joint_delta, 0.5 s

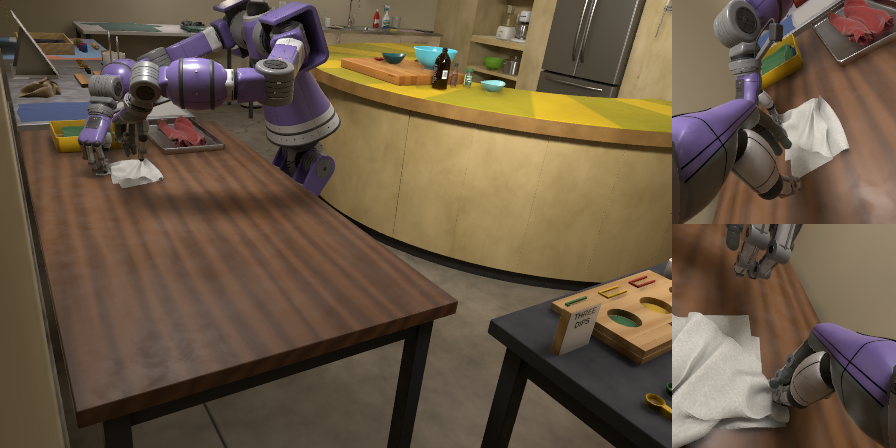R joints 87 1 -75 56 64 -51 -2, 577 142 897, -2 1 -100, 58 81 0, 0, tips 14 36 125, 24 47 125, 7 50 126, -10 43 55. L joints 87 60 -67 82 110 -70 -62, 513 275 975, 0 0 -100, -25 97 0, 36, tips 15 -21 124, 24 -73 125, 7 -72 126, -10 -40 66. Torso joints 470. Base. Camera 786 1631 1409, -50 -76 -41, -85 52 8

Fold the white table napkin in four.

R517542515585495455553500t502516495i497494498m499493496r500500500 L500500500500500500500499t500500500i500500500m500500500r500500500 B500500500
